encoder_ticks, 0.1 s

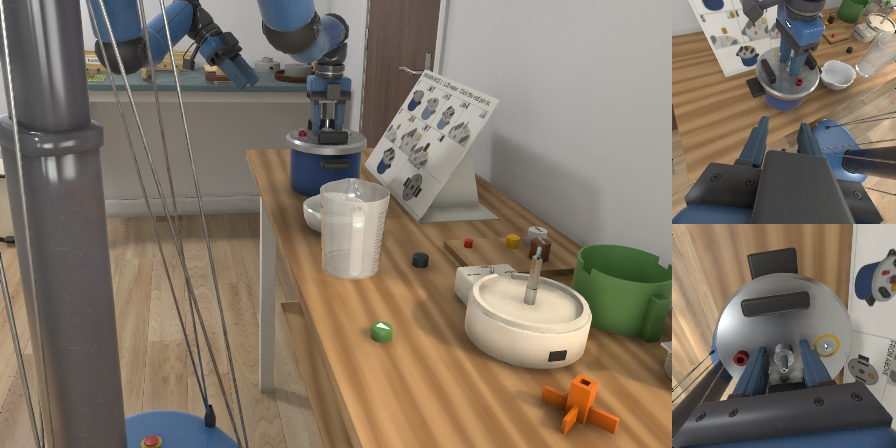R joints -32 34 57 0 -91 152, 548 73 146, 0 0 -100, 86 -50 0, 44. L joints 33 6 102 51 -109 -84, 469 272 237, 28 -69 -67, -93 -37 -1, 42. Torso joints 839. Base. Camera -483 -931 488, 68 63 -37, 69 -72 5
1687,2431,2701,2047,1014,3778,44,2421,2115,3206,2626,802,1094,42,839,0,0,2048

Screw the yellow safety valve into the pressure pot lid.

1687,2429,2716,2047,1001,3743,44,2421,2115,3206,2626,802,1093,42,839,0,0,2048
